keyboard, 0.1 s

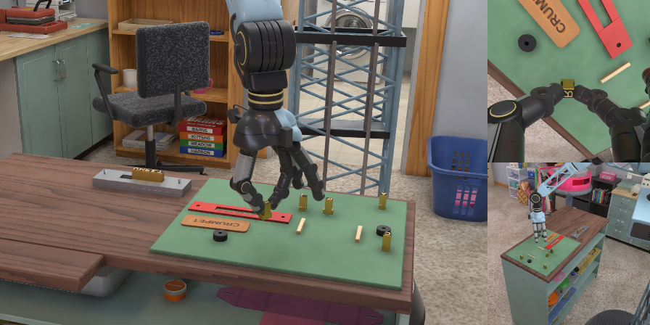R 53 469 1066, 5 100 3, 81 -5 58, 8, tips 0 -18 175, 30 99 174, 0 14 177, -30 98 175. Camera 1359, 1 35 94, 100 -3 0

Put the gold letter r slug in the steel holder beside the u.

> a15 r7 w14 e7 x8 index 0 -1 0 ring 0 -2 0
